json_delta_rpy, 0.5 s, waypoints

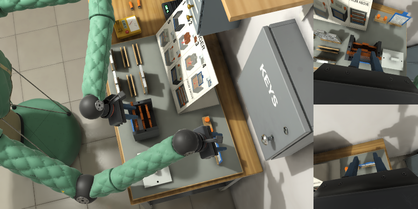R 1027 -384 207, 69 9 -72, 13 -99 0, 43. L 708 -224 195, 64 8 -77, 12 -99 0, 27. Camera 796 -669 1499, 1 34 -94, 99 -11 -3

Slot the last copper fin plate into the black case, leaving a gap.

{"right": {"position": {"x": 0.0, "y": -0.3, "z": -0.6}}, "left": {"position": {"x": -0.2, "y": 0.5, "z": -66.0}, "rotation": {"roll": 0.1, "pitch": 0.1, "yaw": -0.1}, "grip": 0.18}}
